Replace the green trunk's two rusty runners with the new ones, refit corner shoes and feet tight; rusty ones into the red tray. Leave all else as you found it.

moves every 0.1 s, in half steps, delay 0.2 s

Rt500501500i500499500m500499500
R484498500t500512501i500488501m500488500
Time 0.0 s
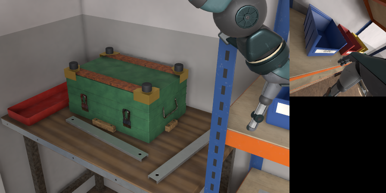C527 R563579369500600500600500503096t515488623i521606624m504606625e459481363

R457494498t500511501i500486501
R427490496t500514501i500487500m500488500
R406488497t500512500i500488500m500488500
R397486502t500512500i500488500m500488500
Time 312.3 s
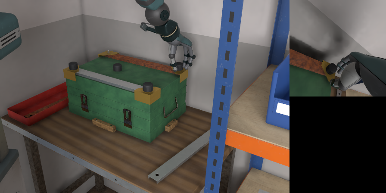C527 R531609516500600500581499558030t515525624i520573626m504568625e465487465

R465500539499492502500
R496500533499496502500i500499500m501492498
R530500517500500500500
R545500496500504500500m500499500
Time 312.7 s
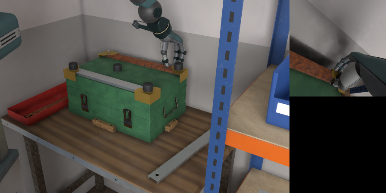C527 R526609524500600500578500563028t515525624i521567625m504569625e463487469

R534498471500508500500
R518498457500508500500
R524498462501508498500m500501500
R537500471501508498500t494503500
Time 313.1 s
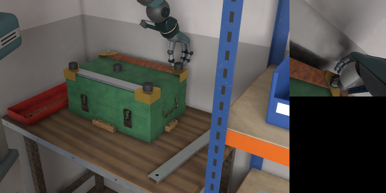C527 R532609521500600500580500560030t520523625i521568625m504568625e465489466

R527500471500506500500t495505499
R507500464500506500500t497507499
R496498471t500503499
R496498489t501500500
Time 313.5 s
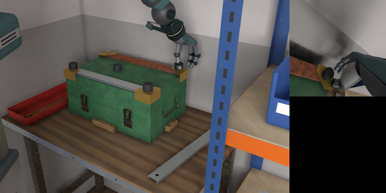C527 R536609514500600500583500555028t513525624i521568625m504569625e467489463

hold
hold
Rt501499500
hold
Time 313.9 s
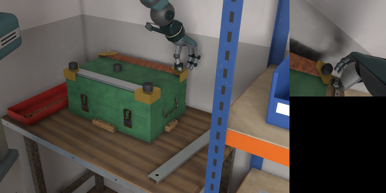C527 R536609512500600500584500555027t514526624i521568625m504569625e467488463

R496500499
R484500497500498500500
R470498501500496500500
R471500522500494500500
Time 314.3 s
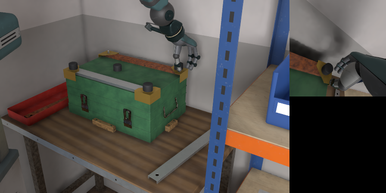C527 R535609512500600500583500555028t515525624i521568625m504569625e467487463

R476500548500490500500
R465502554500488500500
R450502547499488502500i501495499
R465500539499492502500i501495500
